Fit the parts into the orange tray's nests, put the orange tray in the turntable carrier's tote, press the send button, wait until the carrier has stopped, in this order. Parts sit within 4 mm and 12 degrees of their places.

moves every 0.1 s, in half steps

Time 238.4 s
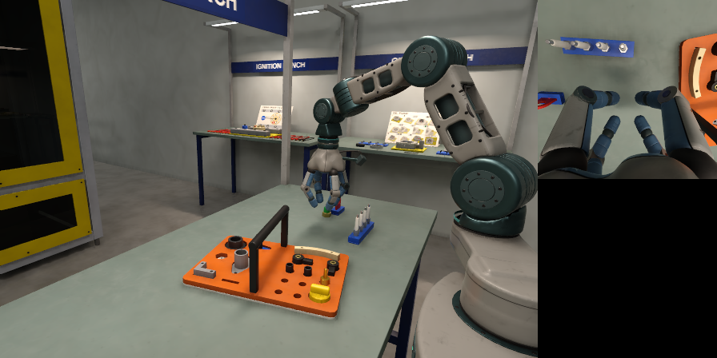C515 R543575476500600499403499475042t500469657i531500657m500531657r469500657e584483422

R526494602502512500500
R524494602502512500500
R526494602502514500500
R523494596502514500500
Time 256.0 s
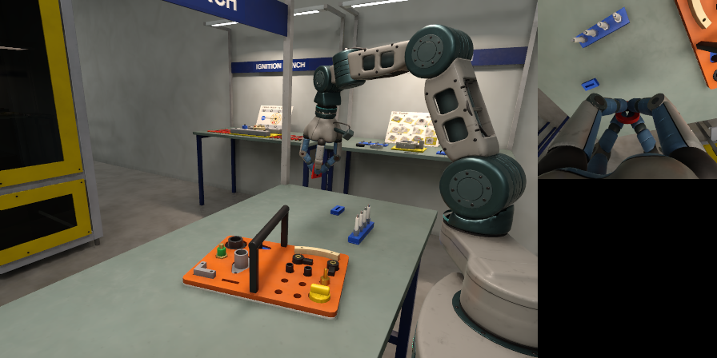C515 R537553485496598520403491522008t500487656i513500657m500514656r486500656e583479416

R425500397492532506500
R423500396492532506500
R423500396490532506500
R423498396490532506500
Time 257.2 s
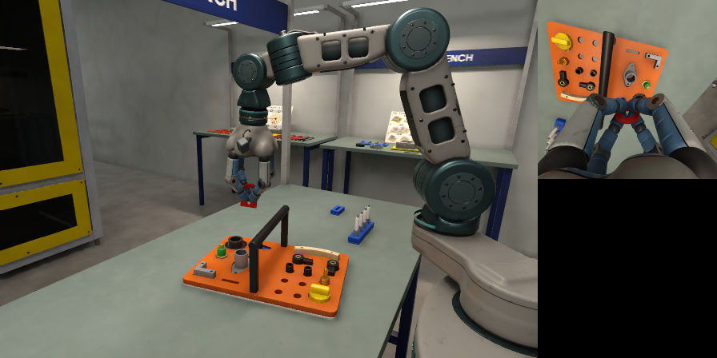C515 R489554420495599509442490581008t500487656i513500657m500514656r486500656e561478398

R438550420491526494500
R452576440491520488500
R468592460491514486500
R480594473492510488500
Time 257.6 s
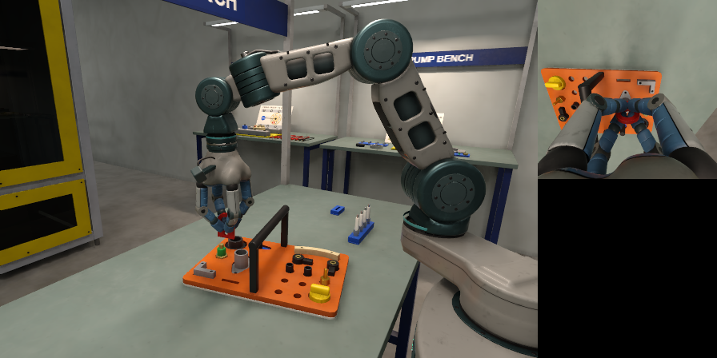C515 R479568406504600503454499589008t500487656i513500657m500514656r486500656e545483396

R491590486495506493500
R501580494
R513558499
R517536498e507512506
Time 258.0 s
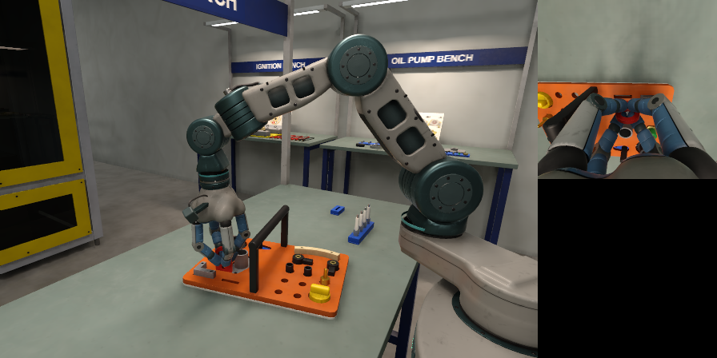C515 R478584404507600501457502590008t500487656i513500657m500514656r486500656e538488396

R513516497e509508504
Re504500501
R500500500
hold
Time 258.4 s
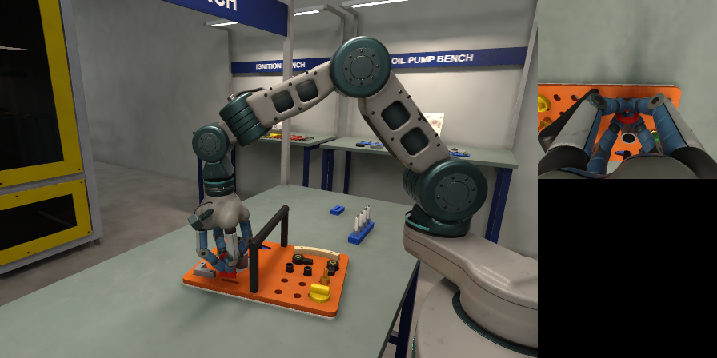C515 R480587403507600501457502590008t500487656i513500657m500514656r486500656e539488397

hold
hold
hold
R506506499498500502500
R511512498497502503500
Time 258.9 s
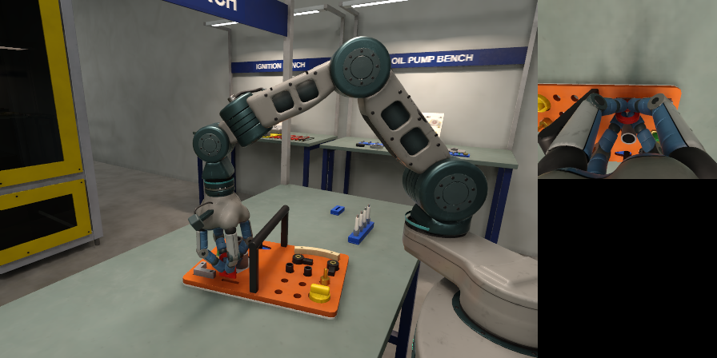C515 R480587403507600501457502590008t500487656i513500657m500514656r486500656e540488397

R510512500497502503500
R504508499
R500506500t500512494m500479487
R500508500
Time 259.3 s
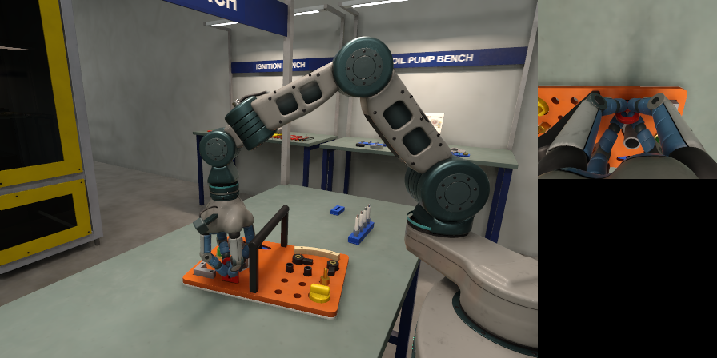C515 R481589403505600499458503590008t500487656i513500657m500514656r486500656e541488398

R500512500
R500516500
hold
hold
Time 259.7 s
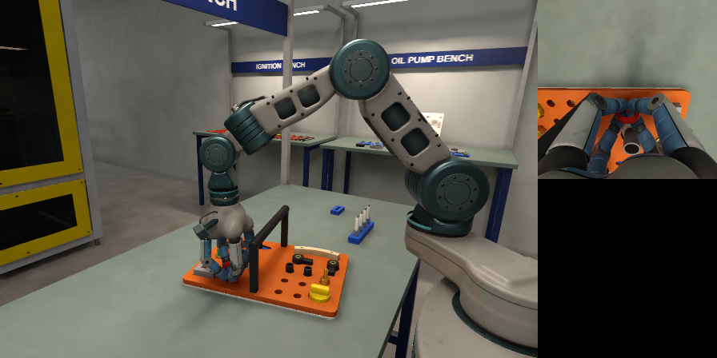C515 R481592403505600499458503590008t500487656i513500657m500514656r486500656e539489398

hold
R500500500t500509495i484500491m500484491r515500492
Rt500503498i495500497m500495497r505500497
Rt500499500i501500500m500501500r499500500
Rt500497500i503500500m500503500r497500500
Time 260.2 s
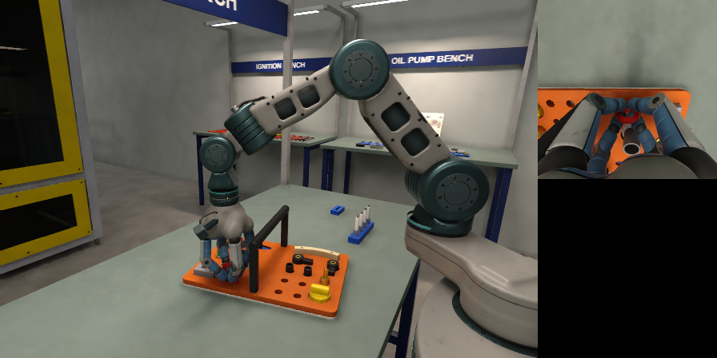C515 R481592403505600499458503590010t500486657i514500657m500515657r485500657e539489398

Rt500495500i505500500m500505500r495500500
Rt500489500i511500500m500511500r489500500
Rt500489500i512500500m500512500r488500500
Rt500493501i507500501m500507501r494500501
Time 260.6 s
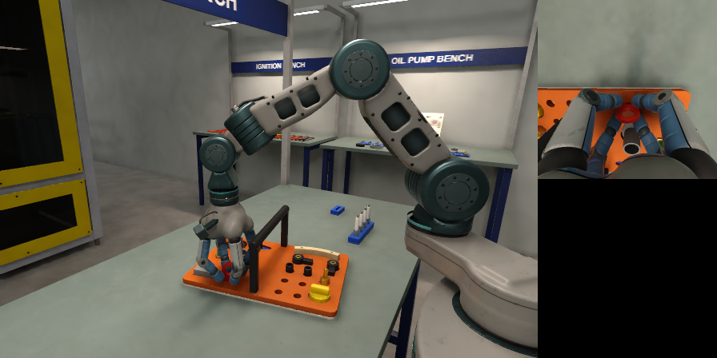C515 R481592403505600499458503590032t500475657i525500657m500526657r474500657e539489398

Rt500498501m500502501
Ri499500500
Ri499500500r501500500
Rm500499500
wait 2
R496480501
R489458504
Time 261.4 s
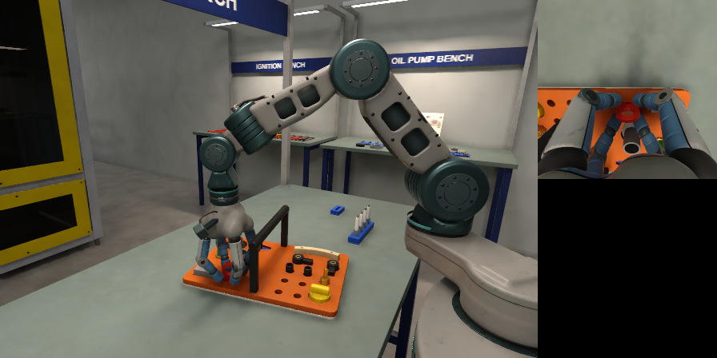C515 R481591403505600499458503590032t500474658i525500658m500526658r474500658e540489398

R484434507
R488416509
R510398519503502505500
R540392530508504508500
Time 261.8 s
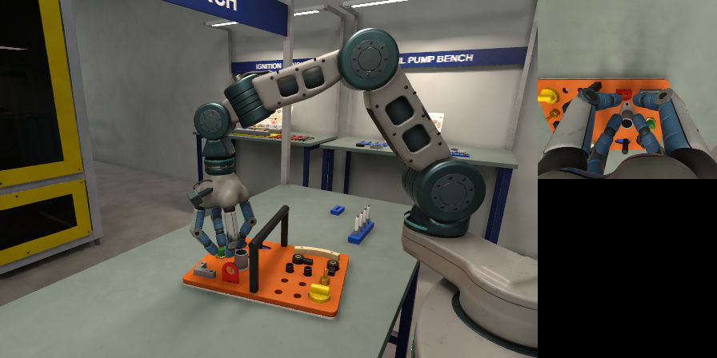C515 R479577405504600500458502590032t500474658i525500658m500526658r474500658e545484397

R573414548509506506500
R594446563508508502500
R606476574507508497500
R616492578507508495500
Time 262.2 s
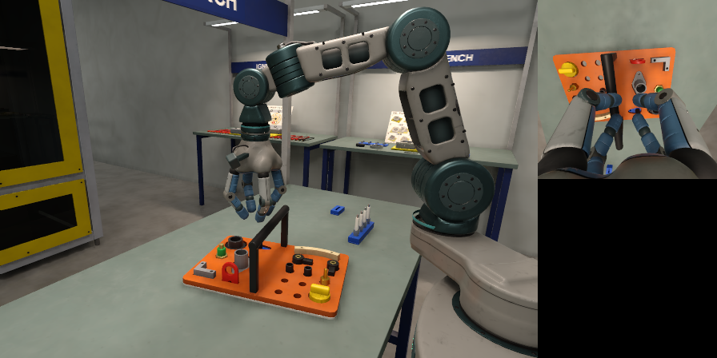C515 R497561418500600506462495593032t500474658i525500658m500526658r474500658e565477398

R619500581506508493500
R619502581506508493500
R619502581508510494500
R619502581508510494500
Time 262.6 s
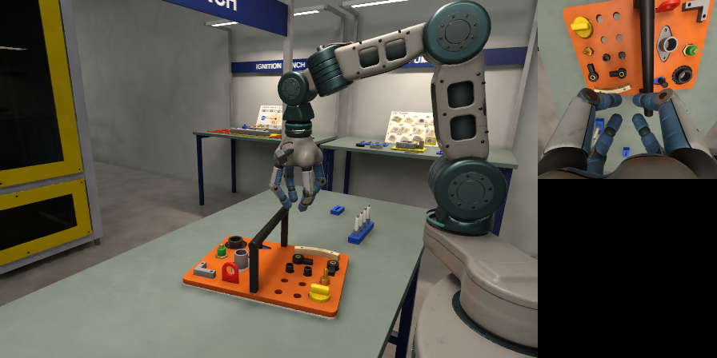C515 R522561434504599510468492594032t500474658i525500658m500526658r474500658e582474399

R619500581508510494500e565500505
R617502580508510494500
R617504578508508494500
R612512575507508495500
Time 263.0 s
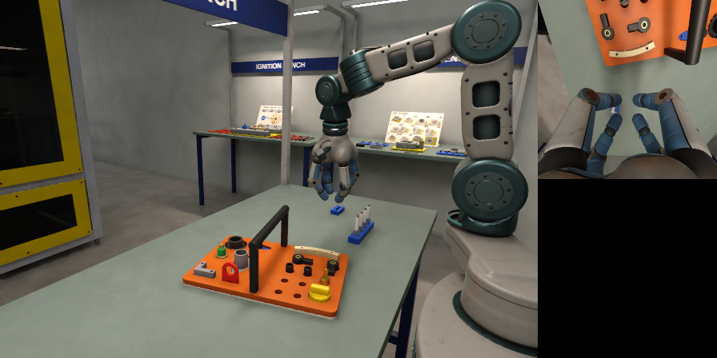C515 R547561451508599514474488596032t500474658i525500658m500526658r474500658e595474400

R594532565505508495500
R575550550505506497500
R546550533
R525538516502502498500
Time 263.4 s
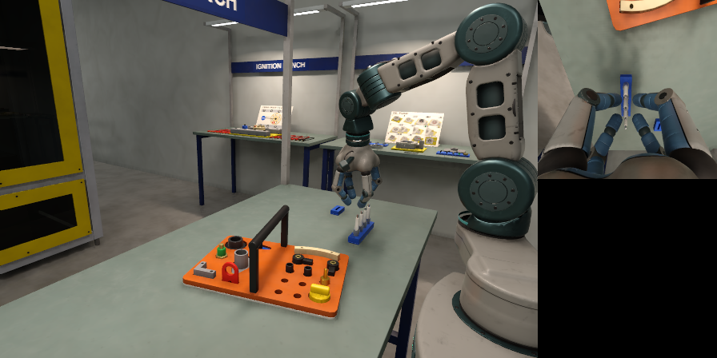C515 R563569462511598517477486596032t500474658i525500658m500526658r474500658e598474402

R511522507
hold
hold
hold
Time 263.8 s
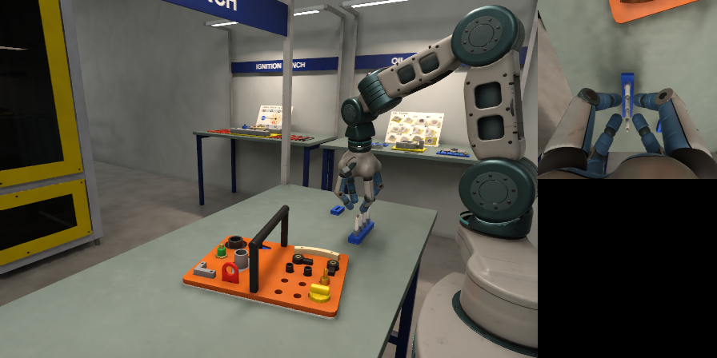C515 R565572463511598517478486596032t500474658i525500658m500526658r474500658e598475403

hold
R498514500t500501499i498500499m500498499r502500499
R498532500t500501500i499500500m500499500r501500500
R500552500r501500500
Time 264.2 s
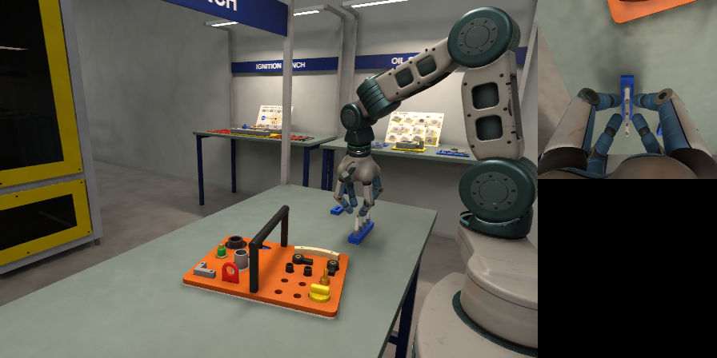C515 R564576463512598517478486596030t500475657i524500657m500525657r475500657e597475404

R500562500
R500564500
R500556500
R500544500
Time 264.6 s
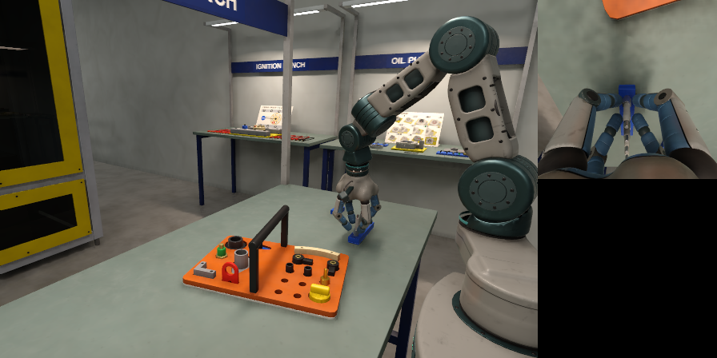C515 R564589463512598517478486596030t500475658i525500658m500525658r475500657e591477410

R500532498
R500516498
hold
hold
hold
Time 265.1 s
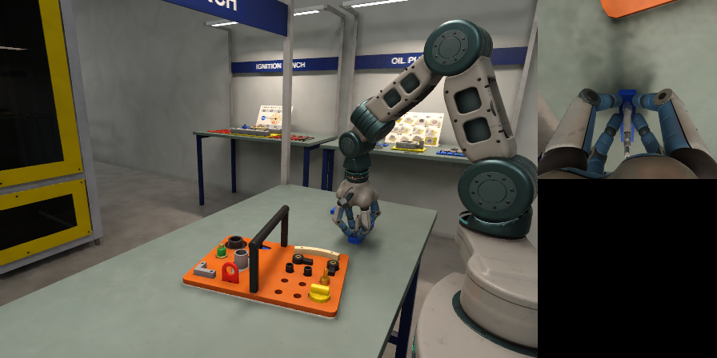C515 R565592462511598517478486596030t500475658i524500658m500525658r475500657e590478411

hold
Rt500505500i495500500m500495500r505500500
hold
Rt500505500i495500500m500495500r505500500
Rt500505500i495500500m500495500r505500500
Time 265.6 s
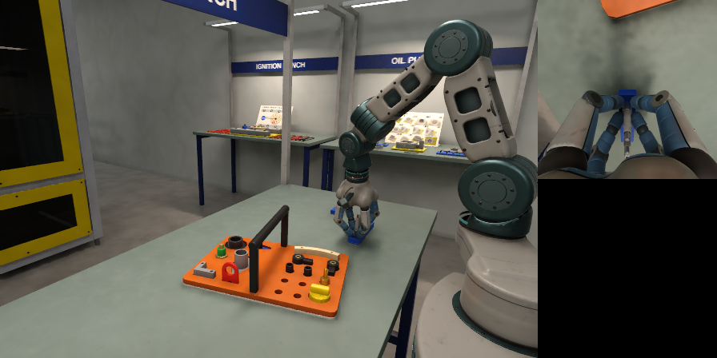C515 R565592462511598517478486596020t500480658i520500658m500520658r480500657e590478411

Rt500505500i495500500m500495500r505500500
Rt500505500i495500500m500495500r505500500
Rt500501500i495500500m500497500r505500500
Rt500504498i495500497m500494497r505500497
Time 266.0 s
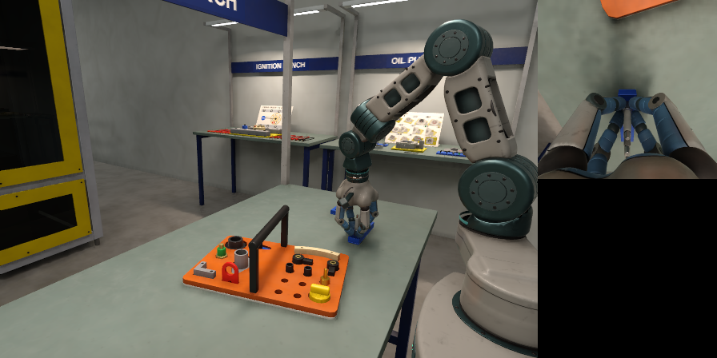C515 R565592462511598517478486596015t500483658i516500659m500517659r483500659e590478411

Rt500509495i487500492m500485492r514500492
Rt500515492i479500487m500478487r521500487
Rt500515492i478500487m500478487r522500487
hold
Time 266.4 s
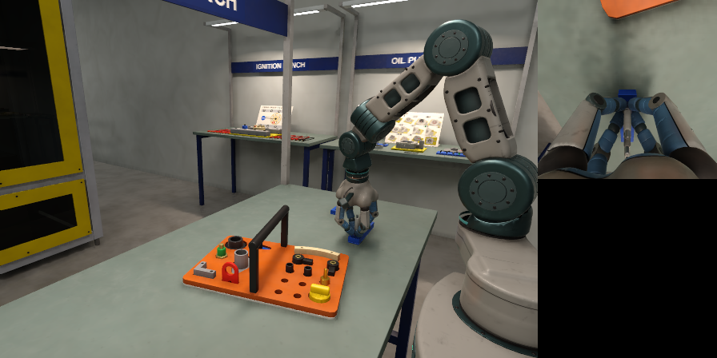C515 R564592462511598517478486596011t500485657i515500657m500515657r485500657e590478411

Rt500514492
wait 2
R500482500
R500462500
R498440500
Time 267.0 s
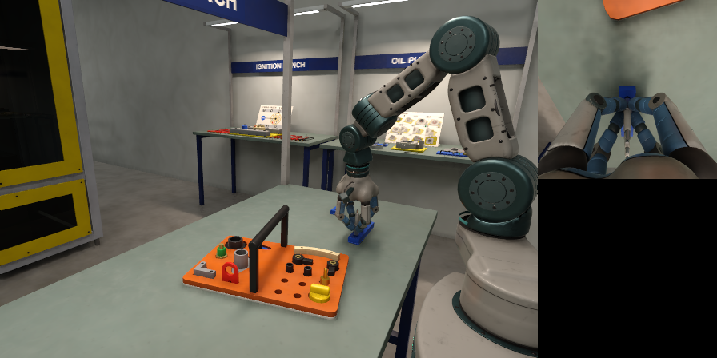C515 R564588462511598517478485596011t500485657i515500657m500515657r485500657e591477409

R497430497500498500500
R486444482498486500500
R473466465496472499500
R458484449494456499500
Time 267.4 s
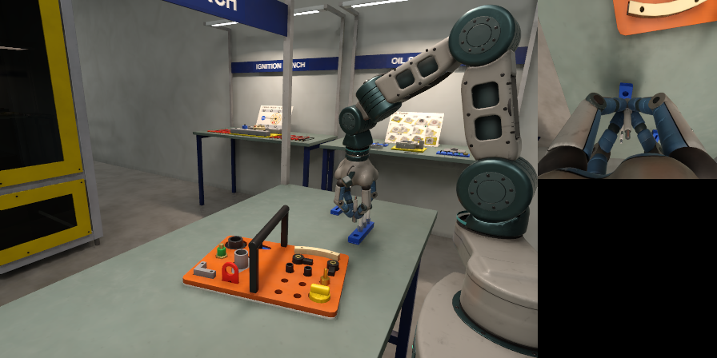C515 R560577458509598517465487593011t500485657i515500657m500515657r485500657e596474403

R448492439492446500500
R444494432492440500500
R446494432494440501500
R444494432494440501500
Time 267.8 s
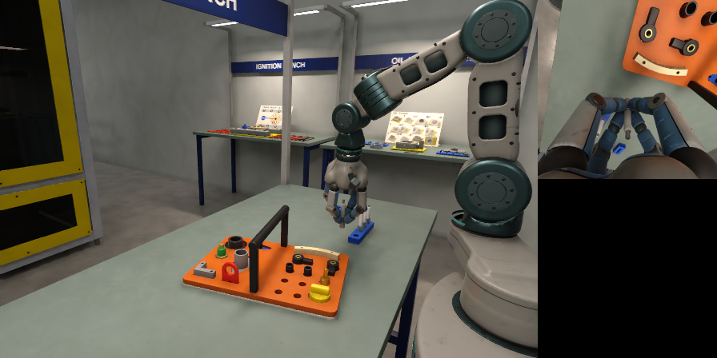C515 R549575444502599515429490570011t500485657i515500657m500515657r485500657e597473399

R444494432494440501500
R444494432495440503500
R446494432497440503500
R446494432499440504500
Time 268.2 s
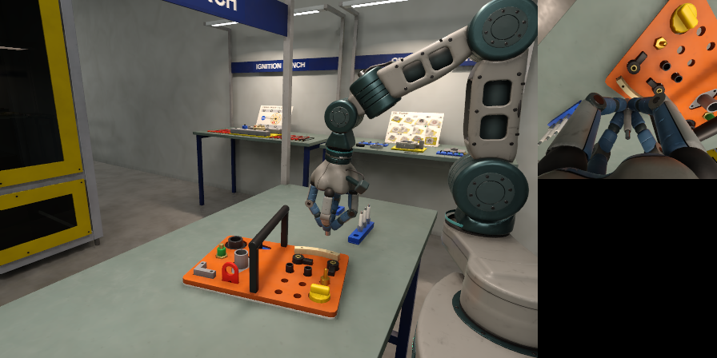C515 R537574430494599512406490533011t500485657i515500657m500515657r485500657e597473396

R444494432501440504500
R444494432501440504500
R444494432501440504500
R444494432503442505500
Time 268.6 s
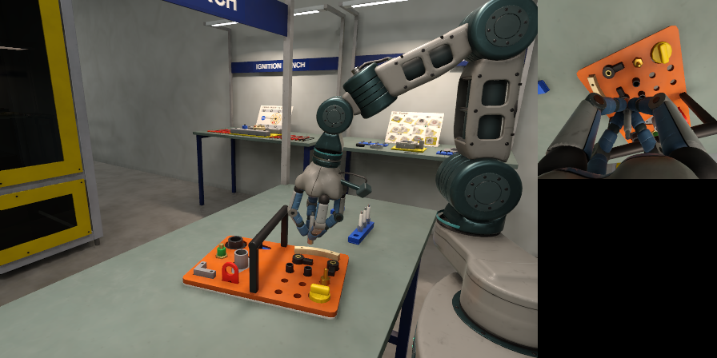C515 R525573415487599509401488490011t500485657i515500657m500515657r485500657e595473396

R445496434505444505500
R454502442505450505500
R463514455503460505500
R478540472502474502500
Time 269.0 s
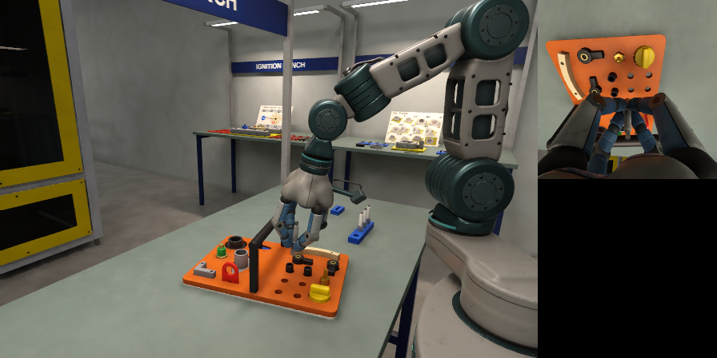C515 R515575404481598507410486458011t500485657i515500657m500515657r485500657e590473395

R489562487
R490558500
R489540504e469510503
R493518505e487508503
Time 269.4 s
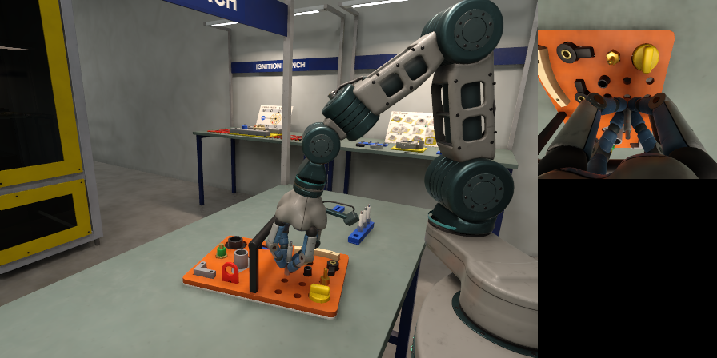C515 R513585404481598507411486456011t500485657i515500657m500515657r485500657e581474396

Re498504502
hold
hold
R500500500
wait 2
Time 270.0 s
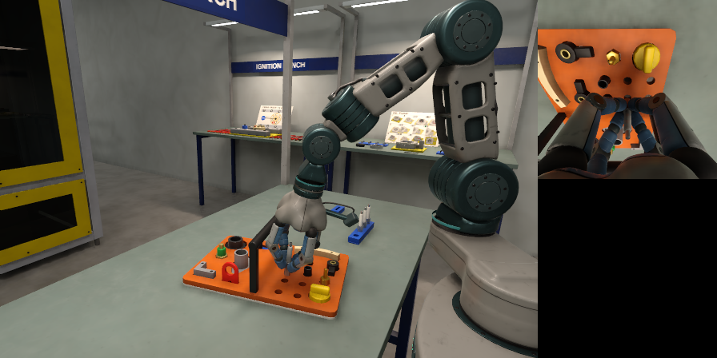C515 R513585404481598507411485456011t500485657i515500657m500515657r485500657e580475396

R494512501502498500500
R489520502
R492520500500500500500
R496510499
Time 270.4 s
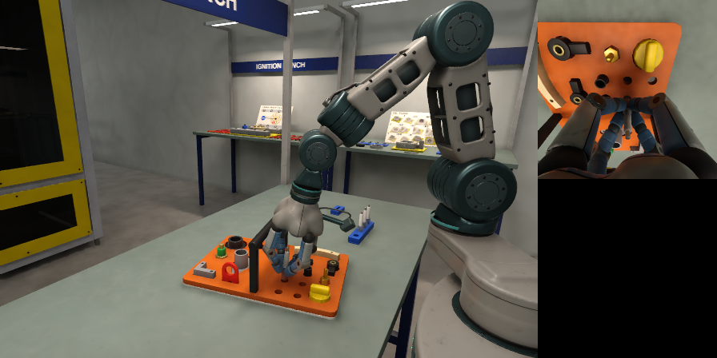C515 R511588404480598507412486455011t500485657i515500657m500515657r485500657e577476396

R500506500
R500506500
R500512500
R500516500
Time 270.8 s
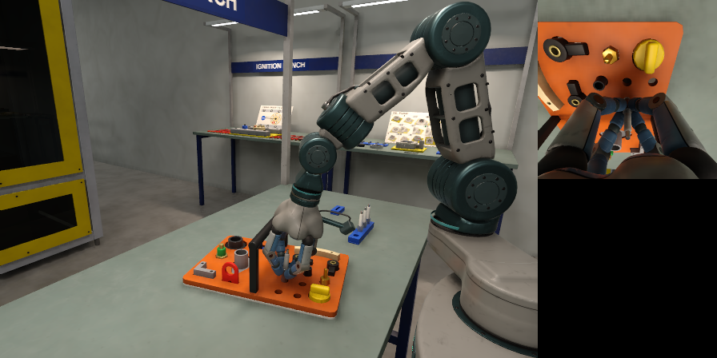C515 R511589404480598507412485456011t500485657i515500657m500515657r485500657e576476396

R500516500
hold
hold
hold
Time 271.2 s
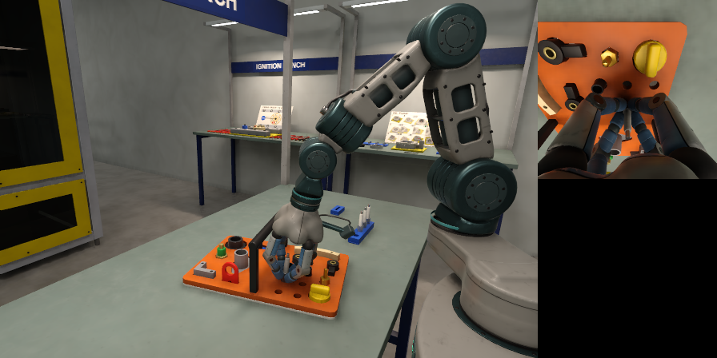C515 R512592404480598507412485456011t500485657i515500657m500515657r485500657e574476396

hold
Rt500507497i489500494m500489494r511500495
Rt500501500i499500500m500499500r501500500
Rt500498500i502500500m500502500r498500500
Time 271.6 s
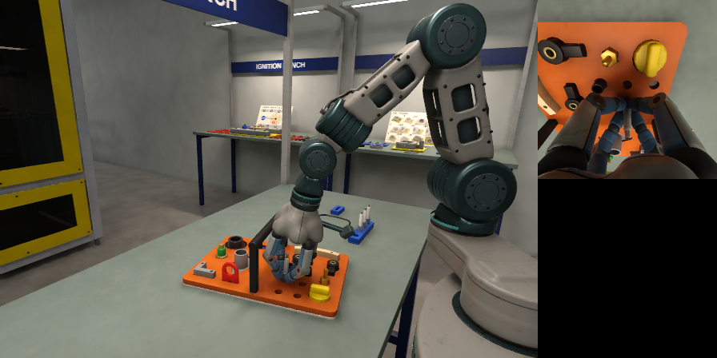C515 R511592404480598507412485456013t500484657i516500657m500517658r483500657e575476396

Rt500496500i504500500m500504500r496500500
Rt500492499i508500499m500508499r492500499
Rt500491500i509500500m500508500r491500500
Rt500494500i506500500m500506500r494500500
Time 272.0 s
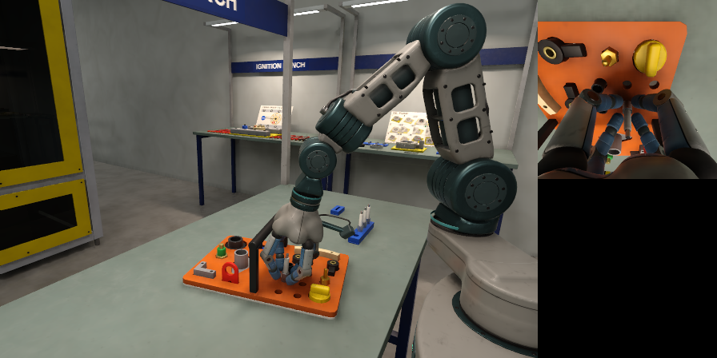C515 R511592404480598507412485456029t500476657i524500657m500524657r476500657e575476396

Rm500502500r498500500
hold
hold
R504482499
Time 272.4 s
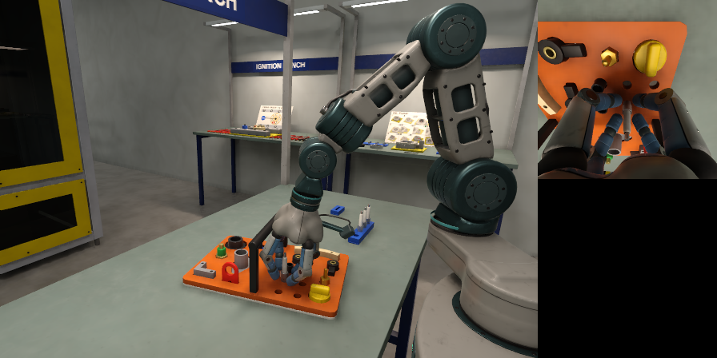C515 R511592404480598507412485456031t500475657i525500657m500525657r475500657e575476396

R509462496
R516438493
R521426497
R526434512498500500500
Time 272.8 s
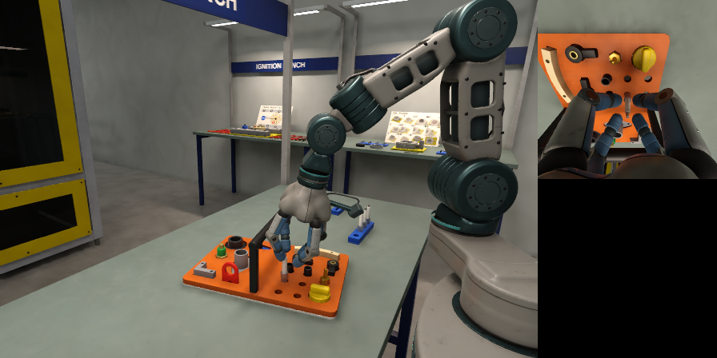C515 R515578403480598507412485456031t500475657i525500657m500525657r475500657e586474395

R532452532497502497500
R544474557493506496500
R559490575491508496500
R567496585488508497500
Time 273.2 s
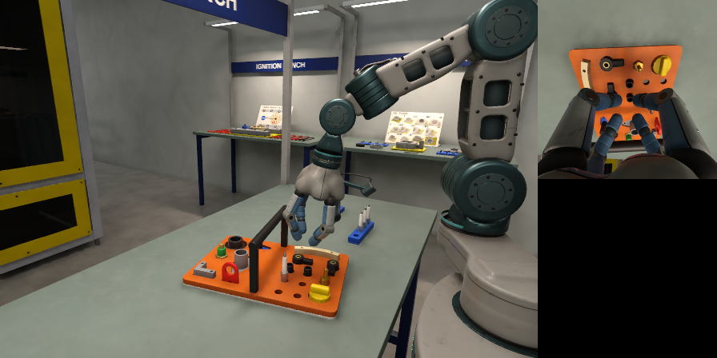C515 R525573416482598503410485460031t500475657i525500657m500525657r475500657e596473396

R566498587488508497500
R566498587491508496500
R568498587491508496500
R568498587491508496500
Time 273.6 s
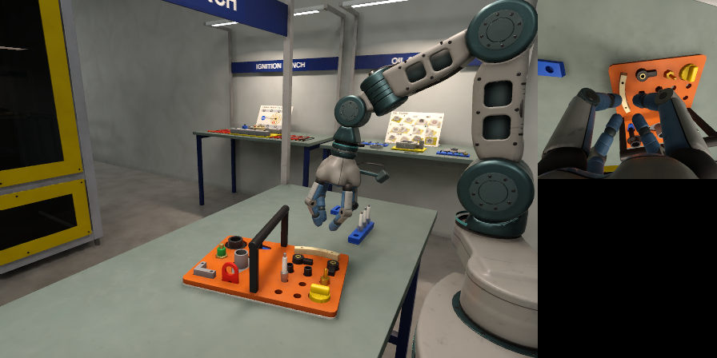C515 R540573434484599496407484467031t500475657i525500657m500525657r475500657e600473398

R568498587491508496500e510510537
R566498587491508496500
R569498585491508496500
R567498585491508496500
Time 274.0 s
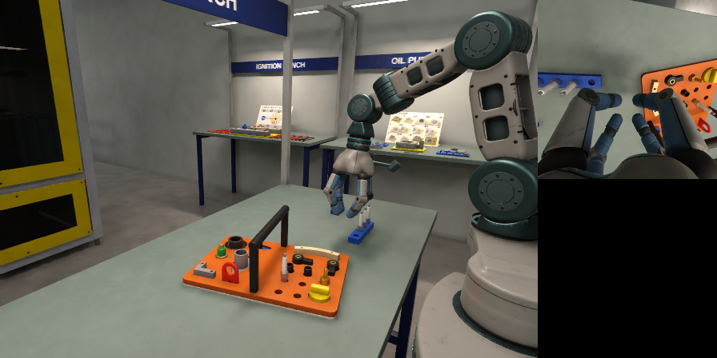C515 R552572449486599490405484472031t500475657i525500657m500525657r475500657e602476407

R565498585491508496500
R563498582491508496500
R557500575493506496500
R542500557495504497500
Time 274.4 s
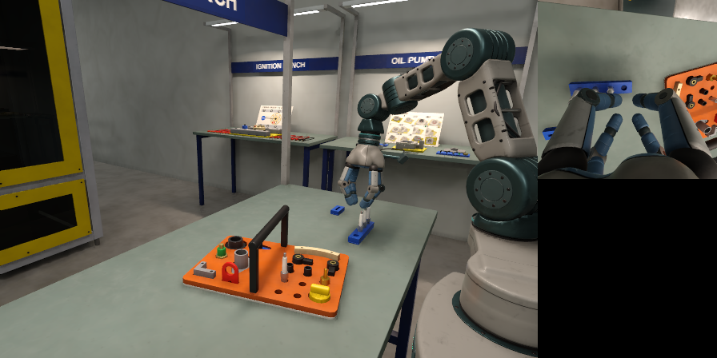C515 R566572466488598484404484478031t500475657i525500657m500525657r475500657e603480418

R529500535497504497500
R514500518
hold
hold
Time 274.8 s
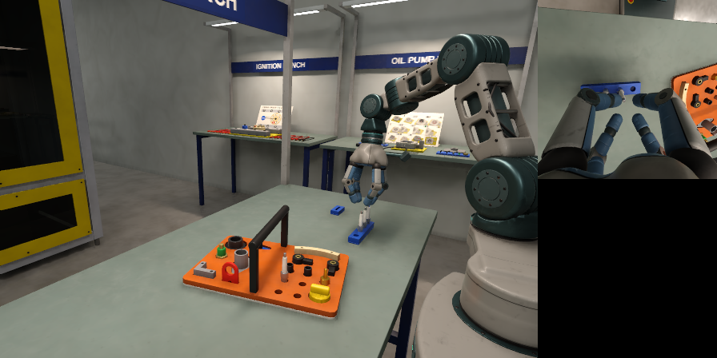C515 R570572471488598482403485480031t500475657i525500657m500525657r475500657e603482422

hold
hold
R500514500
R500530500t500503499i495500498m500495498r505500498
